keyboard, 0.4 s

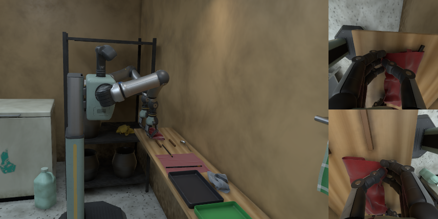R -55 661 1964, 0 100 0, -96 0 -27, 0, tips 0 -5 143, 23 2 144, 0 11 147, -23 3 144. L -118 662 2159, 1 100 0, 96 0 27, 0, tips 0 6 143, 23 -3 144, 0 -11 147, -23 -2 144. Base. Camera 691, 1 23 97, 100 -6 0

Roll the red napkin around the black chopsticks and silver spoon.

R> a12 f4 s4 L> a9 f5 s3
